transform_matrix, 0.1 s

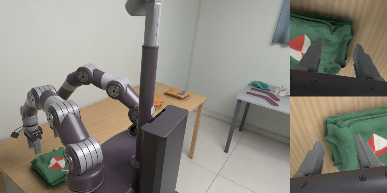R 526 -87 147, 1 0 -100, -98 19 -1, 58. L 554 53 147, 0 0 -100, 98 -19 0, 58. Base. Camera -390 627 920, 43 -80 -41, -86 -50 7
right matrix: -0.190 -0.982 0.007 0.526 -0.982 0.190 0.001 -0.087 -0.002 -0.007 -1.000 0.147; gripper: 0.058
left matrix: 0.188 0.982 0.001 0.554 0.982 -0.188 -0.001 0.053 -0.001 0.001 -1.000 0.147; gripper: 0.058
base: 0.000 0.000 0.000

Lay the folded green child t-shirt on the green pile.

right matrix: -0.190 -0.982 0.010 0.526 -0.982 0.190 0.005 -0.089 -0.006 -0.009 -1.000 0.147
left matrix: 0.188 0.982 0.001 0.554 0.982 -0.188 -0.007 0.055 -0.006 0.003 -1.000 0.146
